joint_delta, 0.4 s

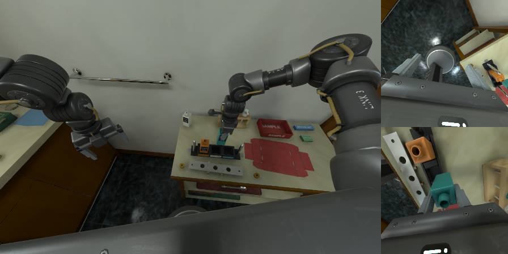R joints 101 30 -123 108 -60 0 -88, 491 -235 976, 0 0 -100, 96 -27 0, 46. L joints 118 40 -117 134 -69 10 -150, 401 260 1103, 0 0 -100, 47 -88 0, 110. Torso joints 844. Camera 125 -10 1533, 61 -8 -79, -13 -99 0

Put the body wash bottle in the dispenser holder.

R453581505572489420459495 L489499496497503486498500 T508
